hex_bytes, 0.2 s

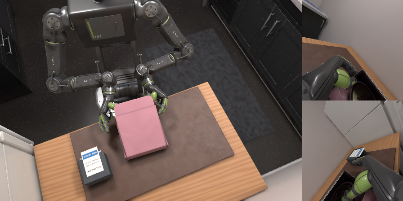R -179 1023 345, 63 24 -74, -76 0 -65, 96, tips 15 -12 123, 23 103 125, 7 106 125, -10 40 64, -22 40 58. L 12 1030 399, -12 24 -96, -99 0 12, 0, tips 15 -37 124, 23 -52 125, 6 -52 125, -10 -43 56, -22 -42 51. Camera 1139, -2 91 41, 100 2 0

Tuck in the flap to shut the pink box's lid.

7D57E175B8008008000008008008008008008008008008008028058168008008008007FF800800800800FFF800800800800800800800800800800800800800800800
